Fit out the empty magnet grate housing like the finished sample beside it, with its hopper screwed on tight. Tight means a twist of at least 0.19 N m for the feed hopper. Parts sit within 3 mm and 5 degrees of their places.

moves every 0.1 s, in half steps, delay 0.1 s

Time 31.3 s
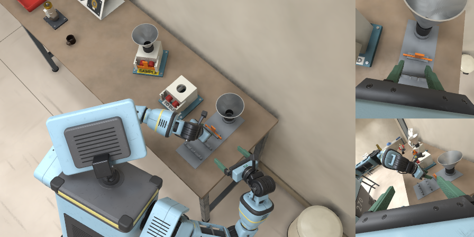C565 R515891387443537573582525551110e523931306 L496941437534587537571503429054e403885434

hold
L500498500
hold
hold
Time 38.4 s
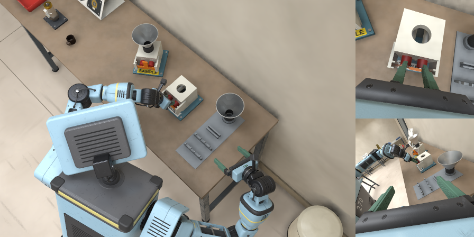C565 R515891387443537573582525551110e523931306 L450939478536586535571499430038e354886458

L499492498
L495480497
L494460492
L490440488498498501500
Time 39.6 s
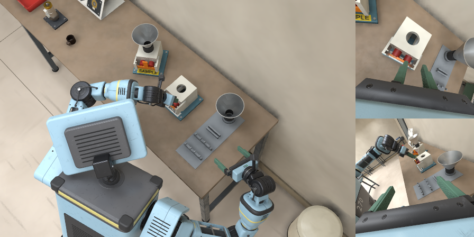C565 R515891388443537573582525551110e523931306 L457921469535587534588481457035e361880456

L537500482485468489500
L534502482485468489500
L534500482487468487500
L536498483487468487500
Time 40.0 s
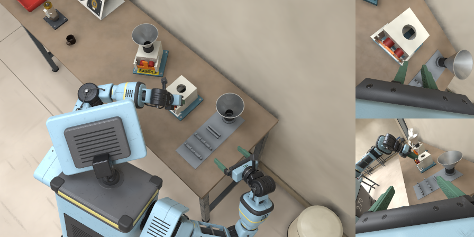C565 R515891387443537573582525551110e523931306 L465921465535588533594470482035e369880454

L536500483485468489500
L534500482485470489500
L534500482487470487500
L536500483487468487500
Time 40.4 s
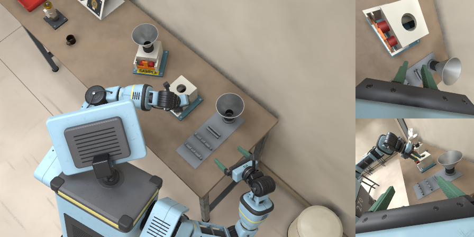C565 R515891387443537573582525551110e523931306 L472921462535588532592461509035e377882451

L536500483487468487500
L536500480487468487500
L536500480485468489500
L536500483485468489500
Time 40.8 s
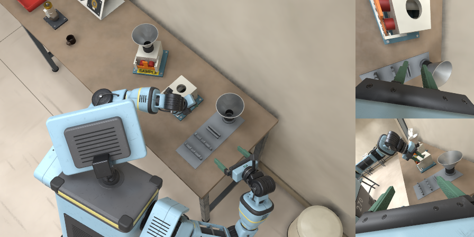C565 R515891387443537573582525551110e523931306 L480921458535588531582455535035e385883448

L531500484488472489500
L525500487491478492500
L516500492495486494500
L507500496497494497500
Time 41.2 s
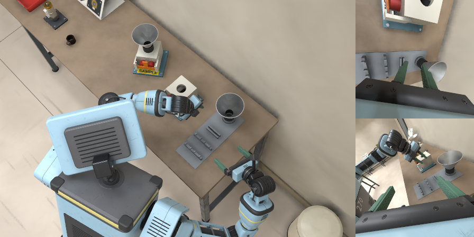C565 R515891387443537573582525551110e523931306 L487921454535589530569454555035e392885443

hold
hold
hold
B504499495
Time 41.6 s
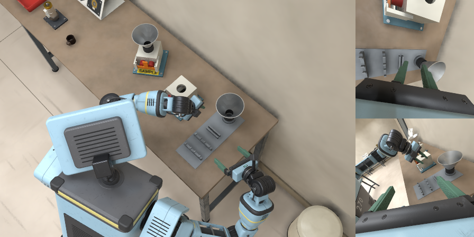C565 R515891387443537573582525551110e523931306 L488921454536588530567453558035e393885443

B513497481
B523494467
B527493463
B521495473
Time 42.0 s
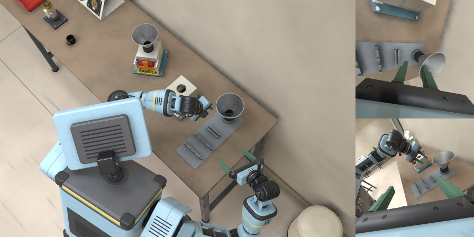C565 R523890384448537577586525546110e525931303 L500921452538588528571453553035e402885447

hold
hold
hold
hold
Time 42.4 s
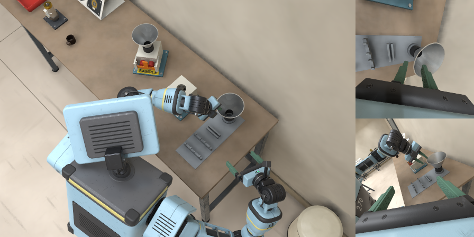C565 R527890383451537579587525543110e527931301 L507921451539588526573453550035e412885450

hold
hold
hold
hold
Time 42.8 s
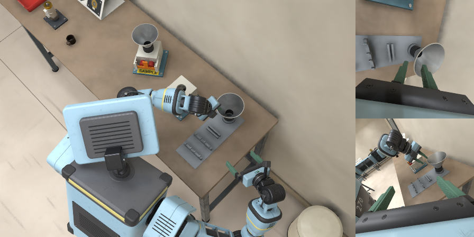C565 R527891383451537579587525543110e527931301 L507921452539588526573453551035e411885450

hold
hold
L505512503
L511524507
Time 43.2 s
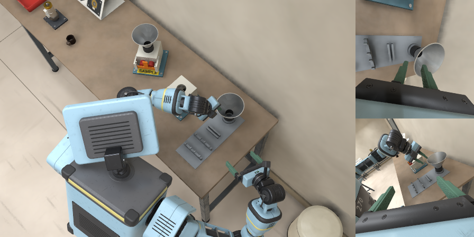C565 R527891383451537579587525543110e527931301 L507921452539588526572453551035e411885450

L519540510
L524548514
L520542512
L514530507
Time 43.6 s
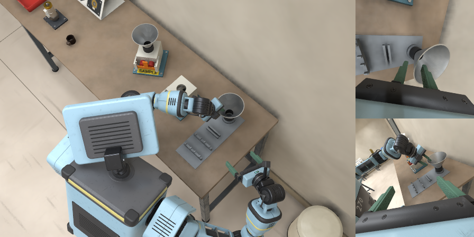C565 R527891383451537579587525543110e527931301 L511930454538589526573453551035e414888447

L507514505
hold
L500500500
L500500500500500500465
hold
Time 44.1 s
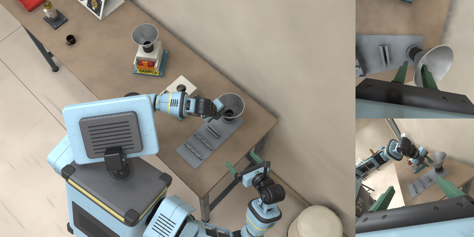C565 R527891383451537579587525543110e527931301 L513933455539588526573453551035e415890446

hold
hold
hold
hold
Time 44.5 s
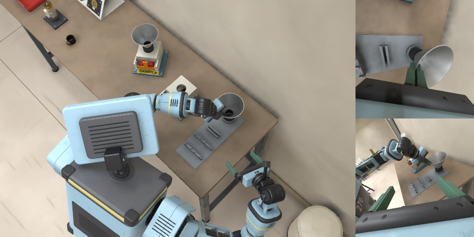C565 R527891383451537579587525543110e527931301 L513933455538588526573453551003e415890446

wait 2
L500488500
L500474500
L500446500
L500424500
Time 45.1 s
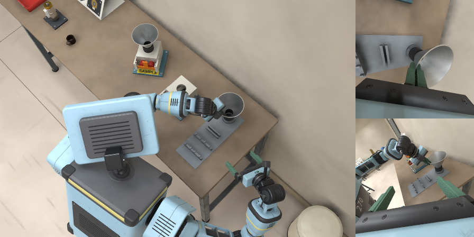C565 R527891383451537579587525543110e527931301 L513931455538589526573454551003e415889446

L493408504
L484404508502496499500
L467410520502494499500
L450420524502492499500
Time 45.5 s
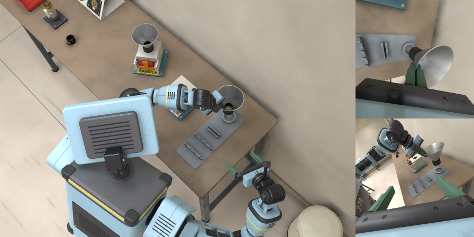C565 R527891383451537579587525543110e527931301 L511912456538589527572454551003e415879446

L430442535502488499500
L417462541500486500500
L411482546499484498500
L408494546499484498500
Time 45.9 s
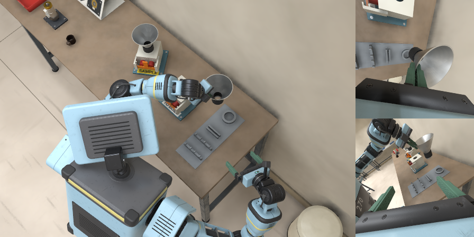C565 R527891383451537579587525543110e527931301 L497899462536589530568453557003e404874455

L408502546500484500500
L408502546500484500500
L407504544500484500500
L407506544500484500500
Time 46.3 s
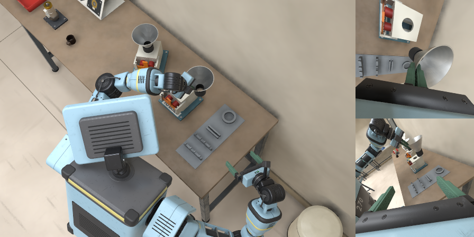C565 R527891383451537579587525543110e527931301 L477898472532588534560453565003e387876464

L418512540500486500500e426506520
L433516532500488500500
L459522519
L482524507500498500500
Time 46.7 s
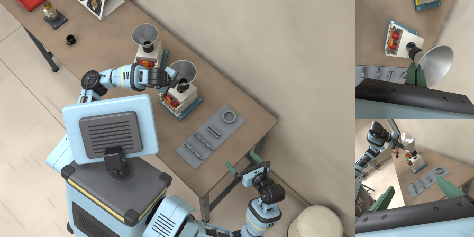C565 R527890383451537579587525543110e527931301 L459901481529589537553454571003e371878469

hold
L500504500
hold
hold
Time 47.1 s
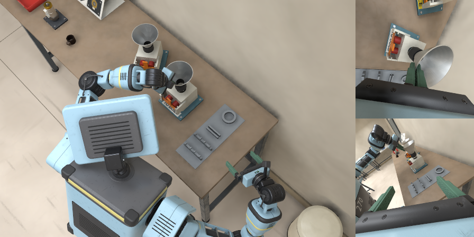C565 R527891383451537579587525543110e527931301 L456904482528589536552454572003e369880469

hold
L503502500501500502500
L506508501
L504510499501500502500
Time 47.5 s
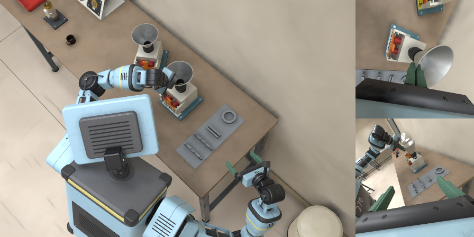C565 R527891383451537579587525543110e527931301 L457905482527589536553455572003e369880469

L502510499
L500508500
L500506500
L497504503502506499500
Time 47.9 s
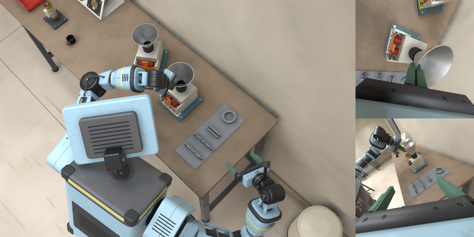C565 R527891383451537579587525543110e527931301 L457907481527589537553455572003e370881469

L497502505500514500500
L494502508500526500500
L491504511500534500500
L490504513500538500500
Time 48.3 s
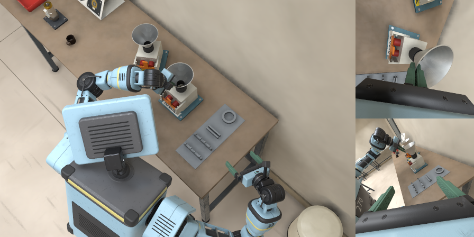C565 R527891383451537579587525543110e527931301 L455907482532589533562454563003e366882470

L492504515500538500500
L493504514500538500500
L494504515500538500500
L494504515500538500500
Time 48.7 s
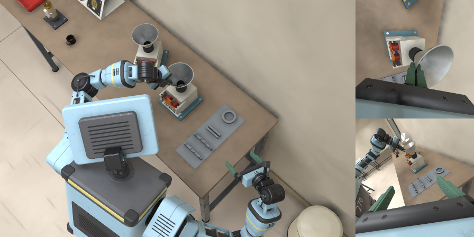C565 R527891383451537579587525543110e527931301 L453907485540588523577453543003e359884470

L497504515500538500500
L497504515500538500500
L499504514500538500500
L500504516500538500500
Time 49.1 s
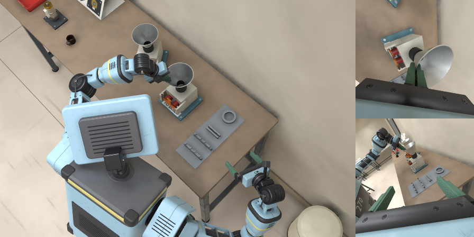C565 R527891383451537579587525543110e527931301 L452907489546588511586453519003e356885470

L502504514500538500500
L503504516500540500500
L504504515500540500500
L506504513500538500500
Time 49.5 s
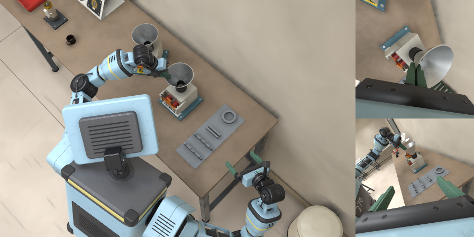C565 R527891383451537579587525543110e527931301 L451907493547588497588453493003e357886470

L506504513500536500500
L506502510500532500500
L506500508500526500500
L504498502
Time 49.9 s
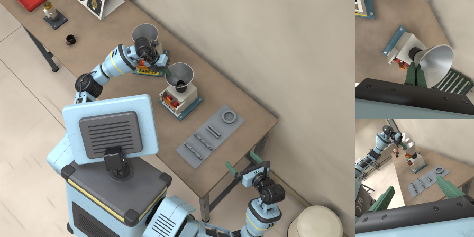C565 R527891383451537579587525543110e527931301 L452907496545588486583453471003e363885470

L503494497500504500500
hold
hold
L500498500502500499500
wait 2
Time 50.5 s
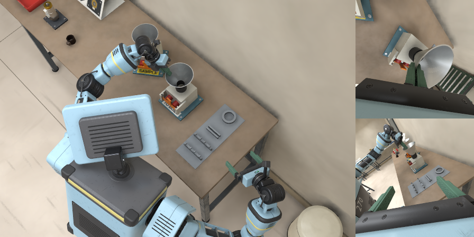C565 R527891383451537579587525543110e527931301 L452907496544588484582453468003e365885470

hold
L502500499500500500516
hold
hold
hold
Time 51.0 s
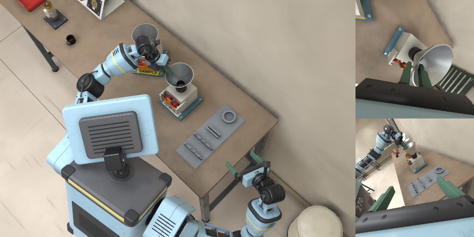C565 R527891383451537579587525543110e527931301 L452907496544588484582453468019e365885470

L497496500
L493484501500502500500
L487466503
L478448508
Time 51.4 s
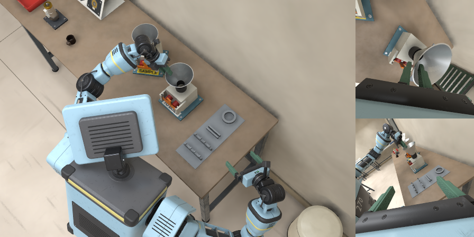C565 R527891383451537579587525543110e527931301 L451905496544588484582453467019e365884470

L481446508501494507500
L503466500498478523500
L529488491494456536525
L544504487492434540500
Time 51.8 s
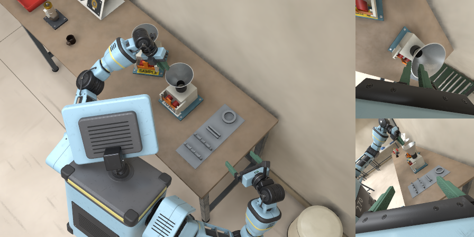C565 R527890383451537579587525543110e527931301 L450896497536592487590462478019e367877469

L547512484493418542500
L544516484496412539500
L541520487501412536500
L535532489503410529500
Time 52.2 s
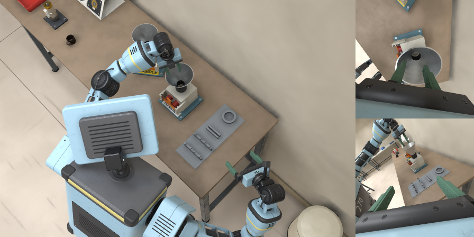C565 R527891383451537579587525543110e527931301 L460899494511599496592491538044e386869464

L524542491503410519500
L510550497502410509500
L501548502501410502500
L500540500502410499500
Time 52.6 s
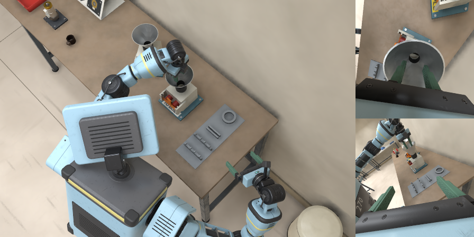C565 R527891383451537579587525543110e527931301 L464908492500600500548500588044e398871458

L500526500502418499500
L502512499500434500500
L502502499500456500500
L500500500500480500500
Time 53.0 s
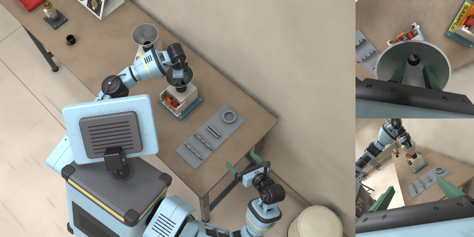C565 R527891383451537579587525543110e527931301 L464913492500600500494500600044e397874460

hold
hold
hold
hold
L500502497500500500507
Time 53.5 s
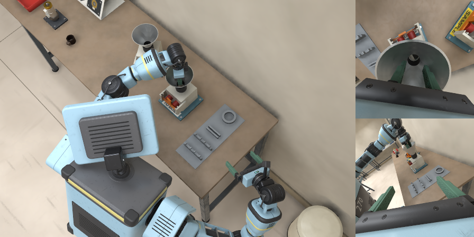C565 R527891383451537579587525543110e527931301 L464913492500600500490500599044e397874459

L501504494
L500508497
L502512499
L500510500500506500500
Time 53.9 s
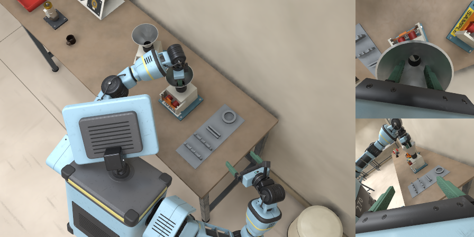C565 R527891383451537579587525543110e527931301 L464914492500600500489500599050e396875460

L500508500500514500500
L500508500498530501500
L500508500498550501500
L500508500500576500500
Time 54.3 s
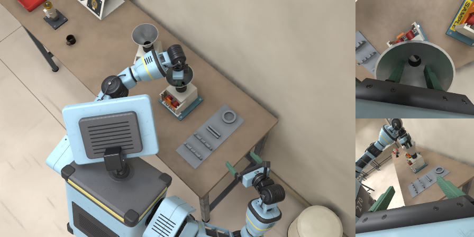C565 R527891383451537579587525543110e527931301 L464915492500600500506500600050e396875460

L500508500500598500500
L498508501498608501500
L500506500498610501500
L500506500498610501500
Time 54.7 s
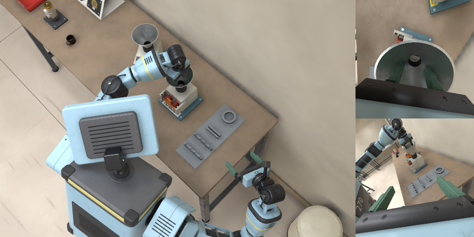C565 R527891383451537579587525543110e527931301 L464915492500600500571500570050e396875460

L500506500498608501500
L498506501500608500500
L498506501500610500500
L500506500498610501500
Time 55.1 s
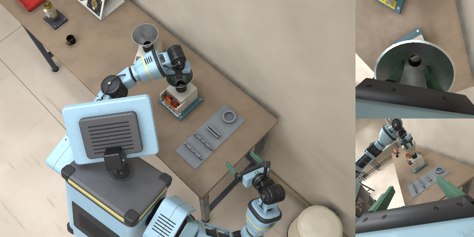C565 R527891383451537579587525543110e527931301 L464915492500600501600500496050e396875460

L500506500498610501500
L500506500498610501500
L500506500498608501500
L500506500498608501500
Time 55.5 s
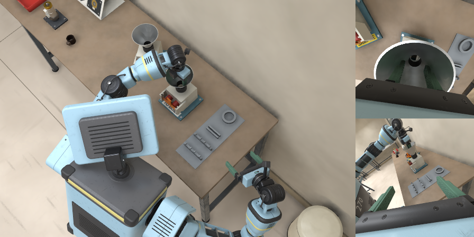C565 R527891383451537579587525543110e527931301 L464915492500600500565500424050e396875460

L500506500498610501500
L500506500498610501500
L500506500498610501500
L500506500498608501500
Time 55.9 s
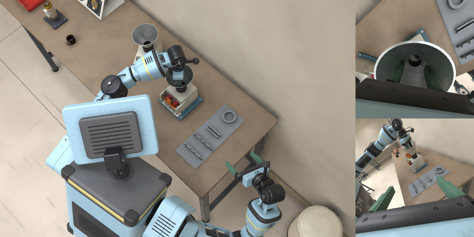C565 R527891383451537579587525543110e527931301 L464915492500600501489501401050e396874460

L500506500498610501500
L499506498497610500500
L499506498497608500500
L499506498497608503500
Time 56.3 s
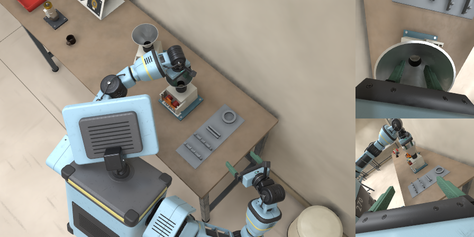C565 R527891383451537579587525543110e527931301 L464915492501600501420501440050e395874460

L500506500497610503500
L498506501498610501500
L497508500498608501500
L497508500498608501500
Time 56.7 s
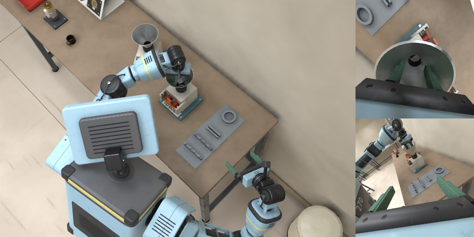C565 R527891383451537579587525543110e527931301 L464916492501600500402501518050e395874460

L500506500500606503500
L500506500500586503500
L498506501498562501490
L498498501498534501490
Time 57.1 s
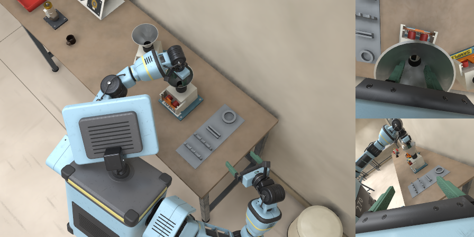C565 R527891383451537579587525543110e527931301 L464916492501600500436500577050e395874460

L500490500498508501497
L502486499500480500504
L499494498501452502500
L499500498501424502500
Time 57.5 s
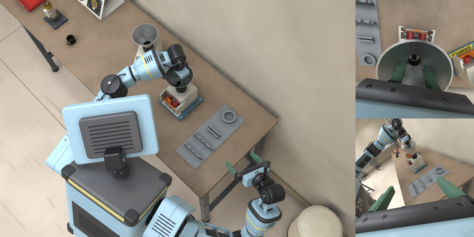C565 R527891383451537579587525543110e527931301 L464914492500600500434500576044e396873460

L500500500502402499500
L500500500502392499500
L500500500500390500500
L500502500500390500500
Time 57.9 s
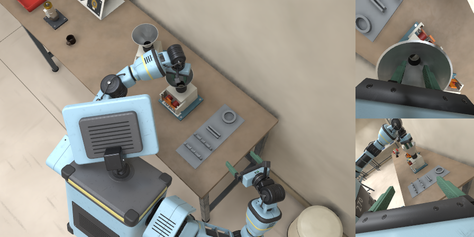C565 R527891383451537579587525543110e527931301 L464914492500600500401500512044e396873460

L500502500502390499500
L500500500502392499500
L500500500500392500500
L500500500500390500500
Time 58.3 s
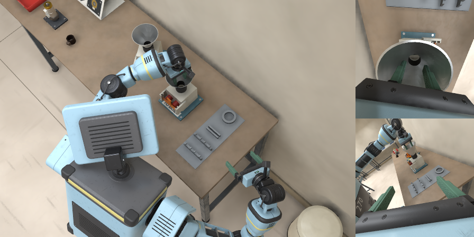C565 R527891383451537579587525543110e527931301 L464914492500600500424500435044e395874460

L500500500503390500500
L501500502503390500500
L500500500500390500500
L500500500500390500500
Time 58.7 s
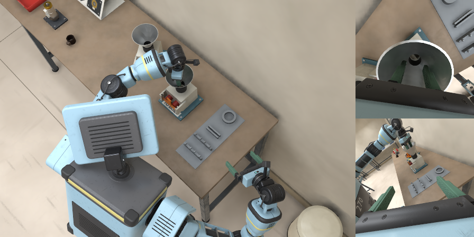C565 R527891383451537579587525543110e527931301 L464914492500600500497500400044e396874460

L500500500502392499500
L500500500502392499500
L498500501500390500500
L500500500501390502500
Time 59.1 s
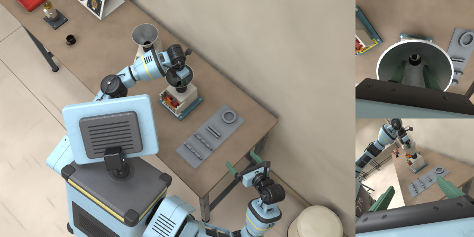C565 R527891383451537579587525543110e527931301 L464914492500600500572500430044e395874460

L502502499501390502500
L500500500502390499500
L500500500502390499500
L500500500500392500500
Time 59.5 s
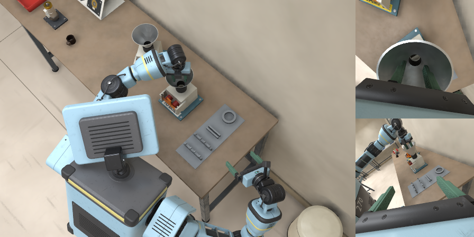C565 R527891383451537579587525543110e527931301 L464914492500600500600500506044e396874460

L500500500500390500507
L500500500502390499500
L500500500503392500500
L500500500500390500500
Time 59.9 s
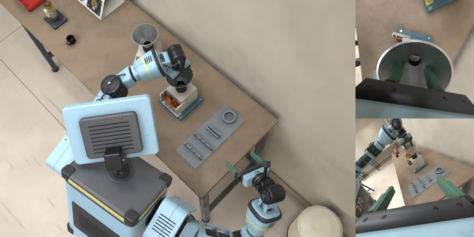C565 R527891383451537579587525543110e527931301 L464914492500600500563500578051e396874460

L500500500500394500500
L500502500500414500500
L500502500500438500500
L500500500500466500500
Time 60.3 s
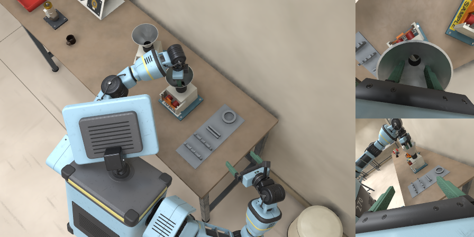C565 R527891383451537579587525543110e527931301 L464914492500600500497500600051e396874460

hold
hold
L500508500
L500514500500502500500
